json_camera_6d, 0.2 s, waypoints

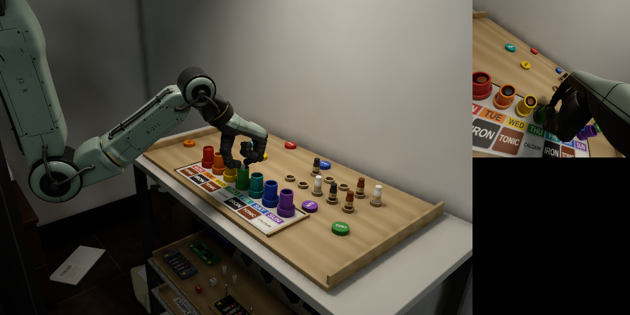R 19 25 1010, 2 90 43, 88 -22 42, 1, tips 22 41 129, 24 68 131, 8 54 76, -14 52 67. Base. Camera 528, 0 -91 -43
{"arm": {"position": [0.019, 0.025, 1.010], "rotation": [-0.473, -0.370, 0.800, 0.881, -0.216, 0.421], "gripper": 0.001, "thumb": [0.022, 0.041, 0.129], "index": [0.024, 0.068, 0.131], "middle": [0.008, 0.054, 0.076], "ring": [-0.014, 0.052, 0.067]}, "base": [0.000, 0.000, 0.000]}

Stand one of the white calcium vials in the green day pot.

{"arm": {"position": [0.019, 0.025, 1.011], "rotation": [-0.473, -0.370, 0.800, 0.881, -0.216, 0.421], "gripper": 0.003, "thumb": [0.022, 0.039, 0.129], "index": [0.024, 0.069, 0.131], "middle": [0.008, 0.054, 0.075], "ring": [-0.014, 0.052, 0.067]}, "base": [0.001, 0.000, 0.000]}
